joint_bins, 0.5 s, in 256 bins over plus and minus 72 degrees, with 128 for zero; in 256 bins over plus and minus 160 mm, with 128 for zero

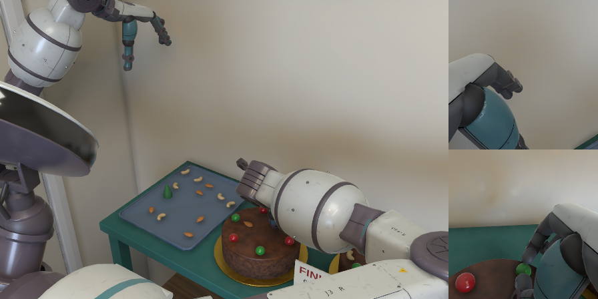R joints 121 43 -101 116 44 -84 121, 760 -123 924, 19 18 -96, 80 -60 5, 8, tips 24 37 133, 27 75 136, 9 55 81. L joints 103 47 -27 101 57 -98 22, 790 345 1289, 22 -1 -98, -97 12 -22, 119, tips 22 14 152, 30 -130 154, 6 -130 154. Torso joints 405. Camera -131 -520 1726, 71 48 -52, 55 -84 -2

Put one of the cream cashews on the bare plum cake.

130 128 128 128 130 128 128 24 128 130 128 128 130 128 128 127 135 128 128 128 128 128 128 128 255 128 128 128 128 128 128 128 128 128 128
